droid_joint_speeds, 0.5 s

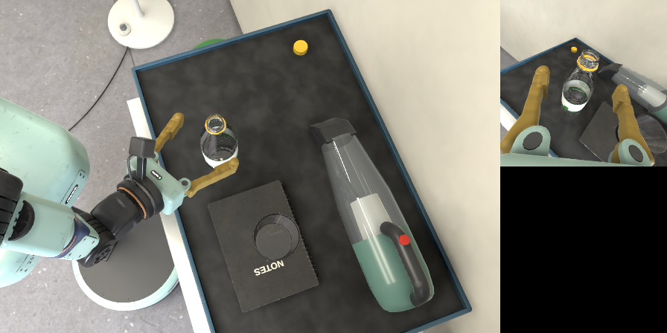R joints -13 40 141 -62 -68 -1, 296 243 1140, 23 90 -38, 97 -25 0, 100. Torso joints 919. Camera 449 81 1750, -11 25 -96, 90 43 1

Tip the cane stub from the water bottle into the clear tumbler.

[-0.20, 0.63, -0.45, 0.17, -0.12, -0.15, 0.00, 0.000]
